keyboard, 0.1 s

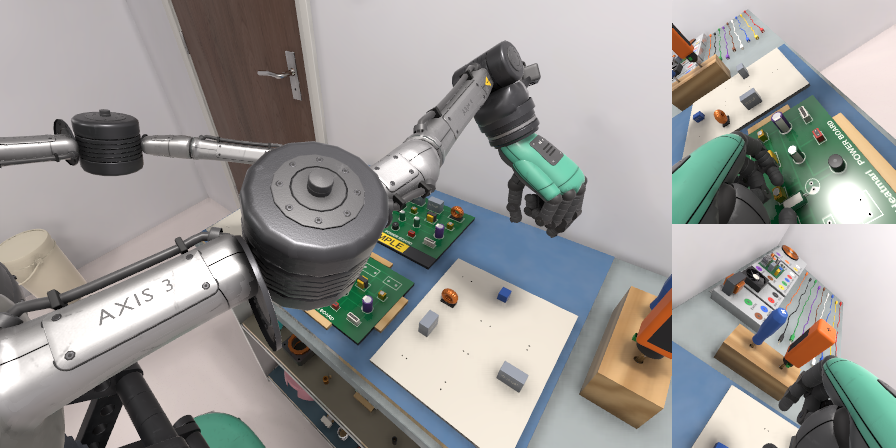R 258 342 375, 0 100 0, 71 0 -70, 21, tips 15 21 124, 15 71 125, 7 44 74, -10 40 66, -21 39 59. L -52 509 468, -10 99 -10, -72 0 69, 12, tips 17 -28 106, 17 -66 108, 7 -43 74, -10 -40 66, -21 -39 60. Base. Camera 551, -6 64 76, 100 10 0

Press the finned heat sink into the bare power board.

L> f4
